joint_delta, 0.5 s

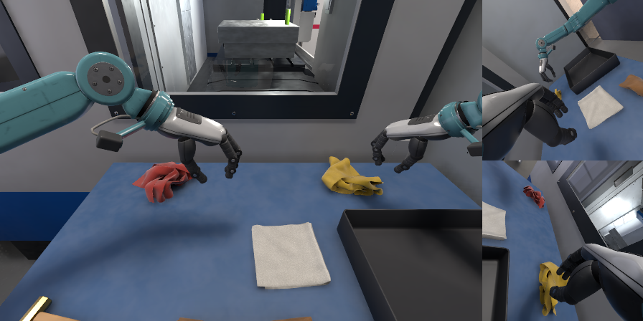R joints 98 61 -72 83 95 -64 -24, 624 -346 158, 11 -6 -99, 74 67 5, 25, tips 15 27 124, 21 67 126, 4 67 125. L joints 103 37 -75 95 109 -61 -24, 532 48 203, 3 -17 -99, -17 97 -17, 34, tips 15 -22 124, 21 -71 125, 4 -72 125. Torso joints 200. Base. Head 0 36. Camera 203 0 469, 81 0 -58, 0 -100 0

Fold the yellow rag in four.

R446460488386418618452501t500500500m500501499 L499500500500500500499500t500500500i500500500m500500499 B500500500
